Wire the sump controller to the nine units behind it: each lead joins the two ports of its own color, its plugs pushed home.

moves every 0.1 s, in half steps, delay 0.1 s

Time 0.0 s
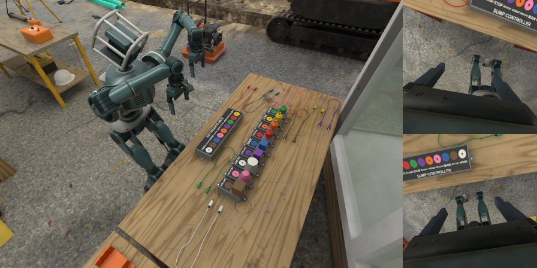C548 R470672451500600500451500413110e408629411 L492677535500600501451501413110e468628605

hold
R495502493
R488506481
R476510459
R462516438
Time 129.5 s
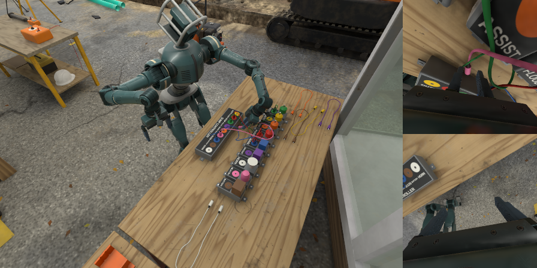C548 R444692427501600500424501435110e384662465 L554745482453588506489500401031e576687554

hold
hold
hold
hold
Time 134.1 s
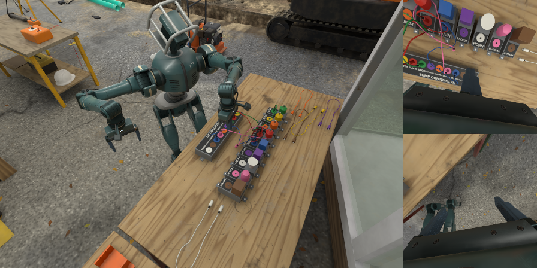C548 R409693412501600500413501450110e358662461 L526692428511599494449501414000e540652504

hold
hold
hold
B500500500
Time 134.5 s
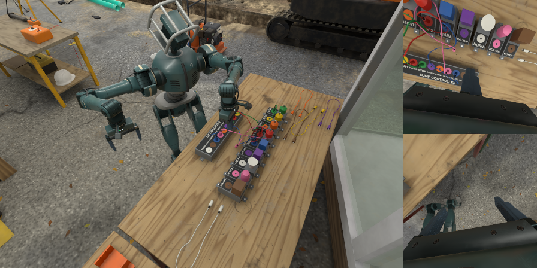C548 R409692412501600500413501450110e358662461 L527692428511599494449500414000e540652504

hold
hold
hold
hold
L502492502500502498525
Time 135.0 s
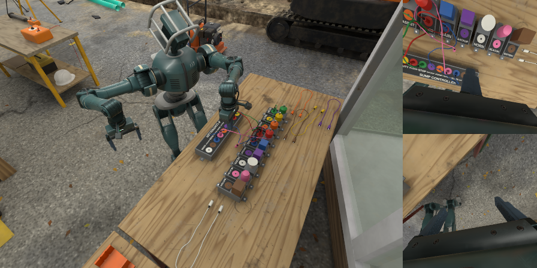C548 R409692412501600500413501450110e358662461 L527692428510599494449500414000e540652504

L504488504498506496500
L505498513497516492500
L512518521497526490500
L519552534497536488500
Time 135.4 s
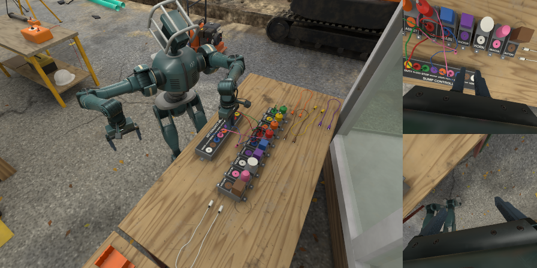C548 R409692412501600500413501450110e358662461 L528691430514599491442501419025e542651505

L524582545497540486500
L525602553495538491500e585534549
L525608555494534497500e581538555
L523600551496526502500
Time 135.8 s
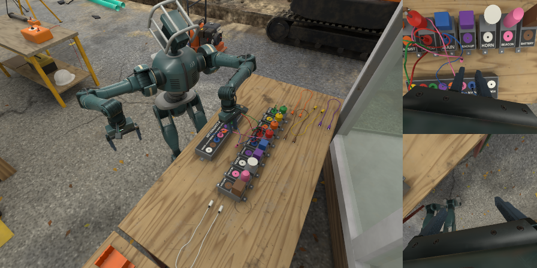C548 R409692412501600500413501450110e358662461 L532706438519597484423504436025e559656514

L518582542496518504500
L511556529498510504500
L506532517
L501514506
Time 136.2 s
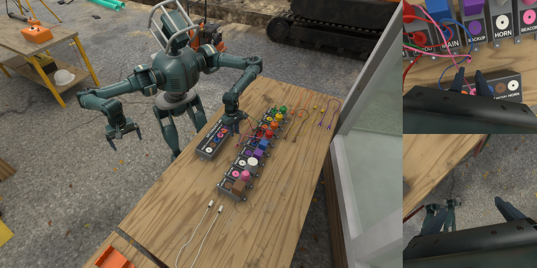C548 R410692412501600500413501450110e358662461 L536724448514597478415500448025e571664523

L500504502500500500500
hold
hold
L502512496
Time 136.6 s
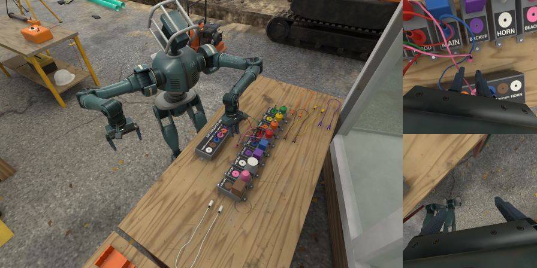C548 R409692412501600500413501450110e358662461 L537725449514597478415500448025e571665524

L505528494
L505550490
L507562487
L512562483e495524491
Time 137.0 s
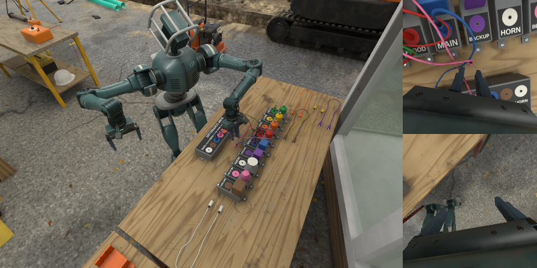C548 R409692412501600500413501450110e358662461 L537733447513597478415500448025e571668523

L514554483498502500500
L509536487
L509522491
L509512493
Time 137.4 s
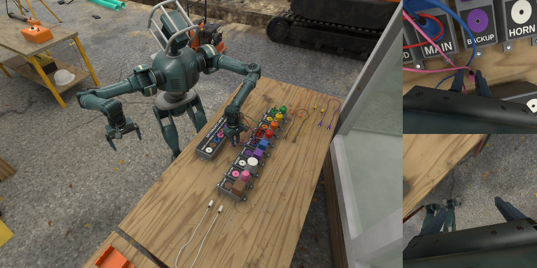C548 R409692412501600500413501450110e358662461 L538742444513597477414499449025e570673521

hold
hold
L502502500
hold
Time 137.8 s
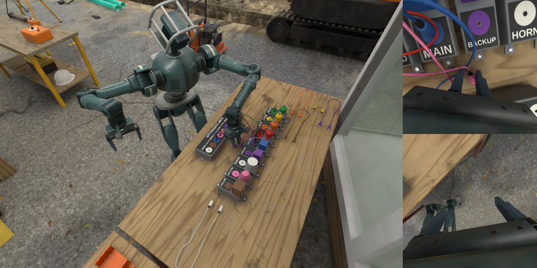C548 R410692412501600500413501450110e358662461 L540743443513597477414500449025e570674521

hold
hold
L495496506
L491488513
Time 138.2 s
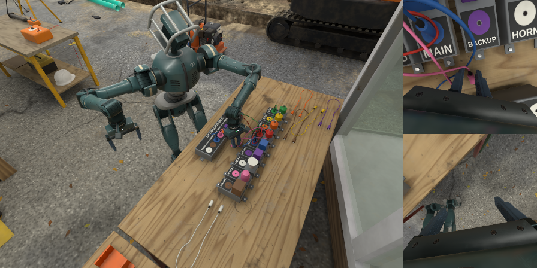C548 R410692412501600500413501450110e358662461 L540743444513596477414500449025e570674521

L488472517500498498500
L488456519
L491440513
L493432505
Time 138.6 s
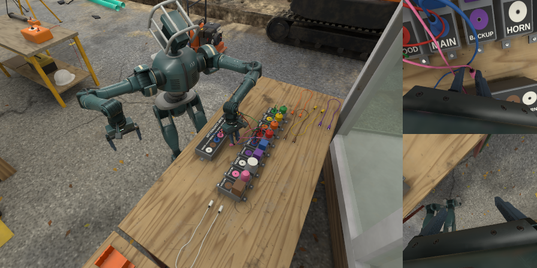C548 R409692412501600500413501450110e358662461 L537736447514596477414500448025e571671522

L496444502
L498462502
L500480500e500482504
Le498488500
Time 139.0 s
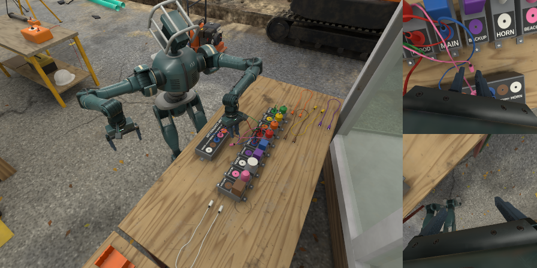C548 R409692412501600500413501450110e358662461 L537725448514596477415500448025e571666524

hold
hold
hold
hold
L498510500504500504509
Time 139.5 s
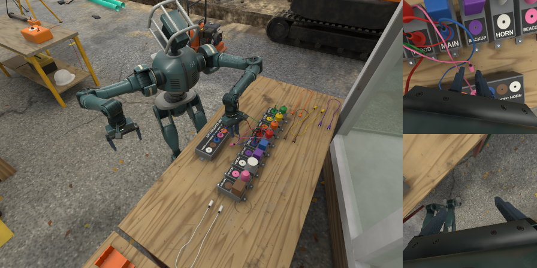C548 R410692412501600500413501450110e358662461 L537725448514596477415501448025e571664524

L496520502509496509500
L492534501517494512500
L488546503522492516500
L486550503524490519500
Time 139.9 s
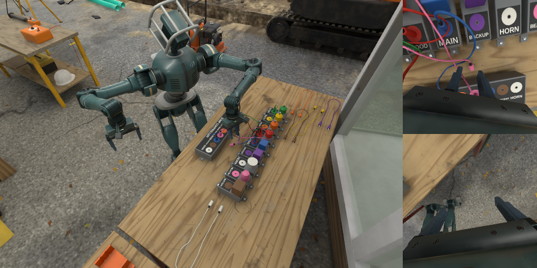C548 R410692412501600500413501450110e358662461 L536729448510598484416500446034e570667522

L488550501522490516500
L492548499519492514500
L496546498513494509500
L502534496508496505500
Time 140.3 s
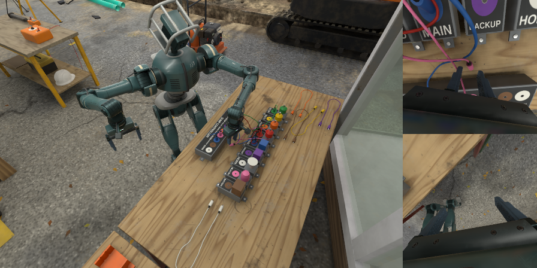C548 R409692412501600500413501450110e358662461 L534739448499600500419499441034e566675516

L504524496
hold
hold
hold
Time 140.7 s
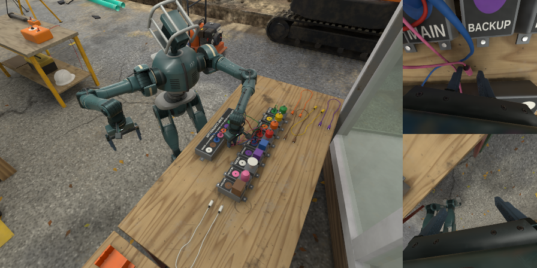C548 R409692412501600500413501450110e358662461 L533745447495600505421500439034e564679515

L504506502498500500466
L503508506
hold
hold
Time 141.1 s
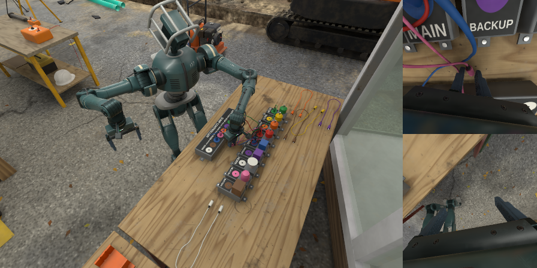C548 R409692412501600500413501450110e358662461 L533745448495600505421499439021e565679515

hold
hold
hold
L502488502498502498500
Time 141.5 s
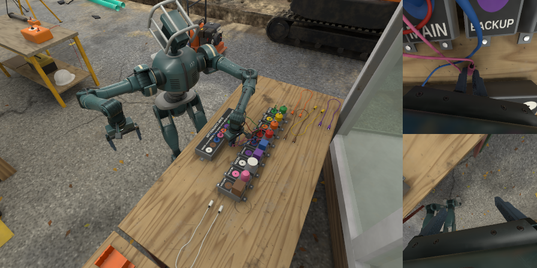C548 R409692412501600500413501450110e358662461 L534745448495600505421499439013e565679515

Re500500500 L502468502496502496500e505474507
L498432502489502493500e513454513
L490402503483504490500e514442518
L484386498477506486500e510434519
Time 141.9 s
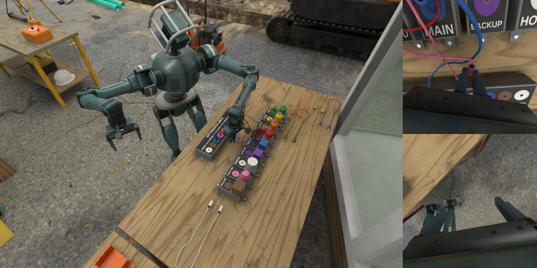C548 R410692412501600500413501450110e358662461 L533735449499600499420499440013e566674517

L479388488474508481500e499434512
L470410459470508479500e479446492
L461436426468508479500e457462469
L455464395468508481500e437482449
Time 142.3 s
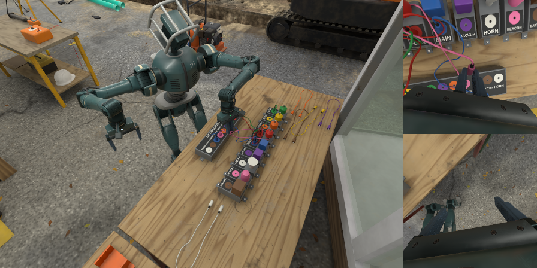C548 R410692412501600500413501450110e358662461 L528714443512597478417498445013e566660519

L454482377468510481500e422498438
L469498372468510479500e423510444
L483510372464512478500e432522453
L503526376462516480500e451534465
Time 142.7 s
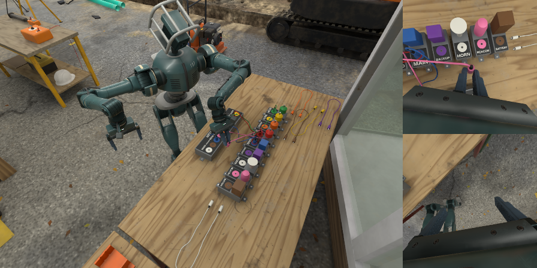C548 R410692412500600500413500450110e358662461 L524712419526587458415500447014e551659507

L514540383462520482500
L514546399465520484500
L535564433478508484500
L530546467485504490500
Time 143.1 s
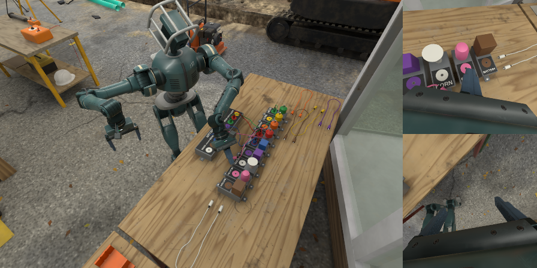C548 R409692412501600500413501450110e357662461 L527722397531571437410500456000e542669501

hold
hold
hold
hold
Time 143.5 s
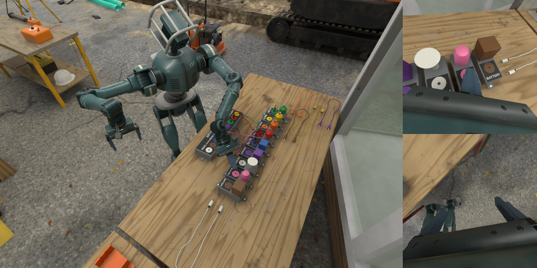C548 R409692412501600500413501450110e357662461 L530726395532568434410501457000e541673500

L500500500
hold
L498496500500500500525
L500486500
L500472500502500502500
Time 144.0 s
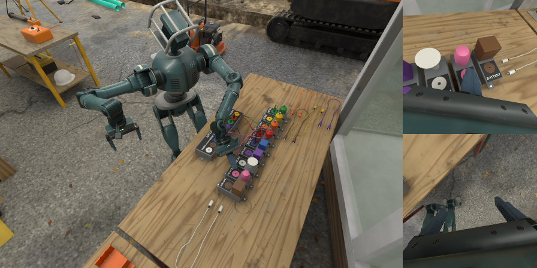C548 R409692412501600500413501450110e358662461 L530725395532568434410501457000e541673500

L500448502506500503500
L498428502508498505500
L498420500508498505500
L498426500508500505500
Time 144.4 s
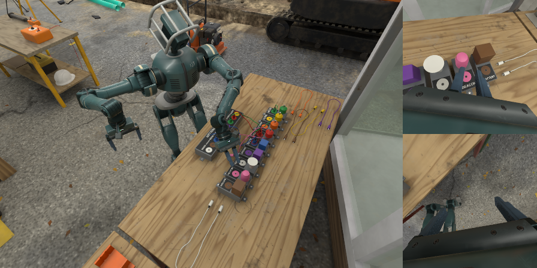C548 R410692412501600500413501450110e358662461 L530717395532570436410501456025e541668500

L498446500508500505500
L500466500
L500484500
Le498490500
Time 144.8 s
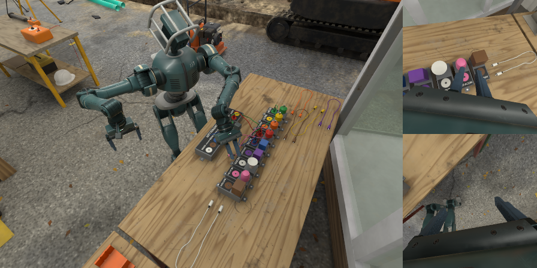C548 R409692412501600500413501450110e358662461 L530703395530574440410500456025e538664500

hold
hold
hold
B501498502
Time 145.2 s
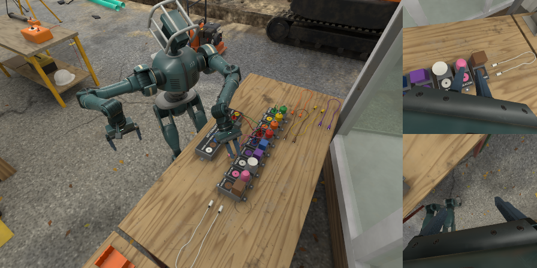C548 R409692412501600500413501450110e358662461 L530702395530574440410500456025e538662500

B501495505
B502491508
B503488512
B505485515
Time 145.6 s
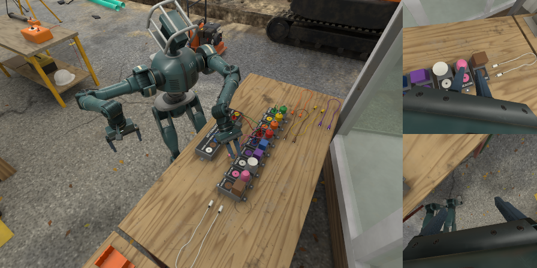C548 R410692410501600500414501449110e357662458 L531702394531574440411500454025e537662500

B505482519
B506480522
B507477524
B508474526
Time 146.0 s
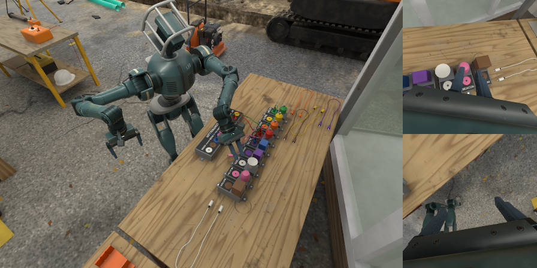C548 R413692401501600500417501444110e357662447 L534702393535574442414500449025e534662499

B508471529
B509469532
B510468534
B511466536
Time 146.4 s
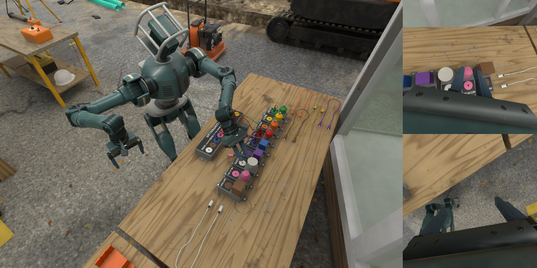C548 R417692390501600500422501437110e358662430 L539702391539574445418500442025e530662496

B511465537
B511463538
B511462539
B512462540
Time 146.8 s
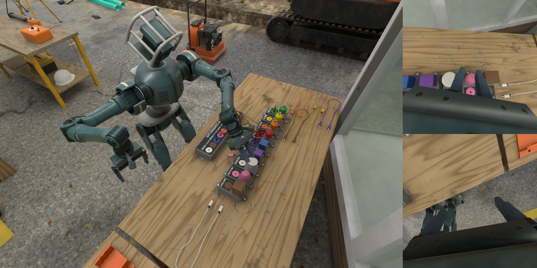C548 R426692373501600500431501428110e362662407 L547702389546574450426500433025e526662493

B512462541
B512461541
B512461540
B512462539
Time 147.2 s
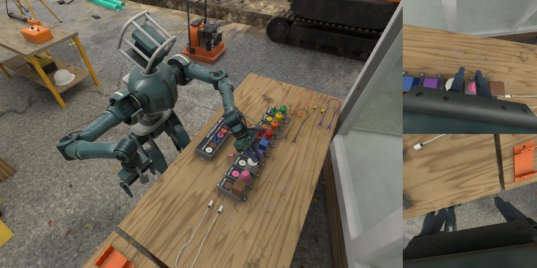C548 R437692357501600500440501420110e369662384 L555702389551574456435500424025e521662489

B512463539
B511464538
B511465537
B510466535
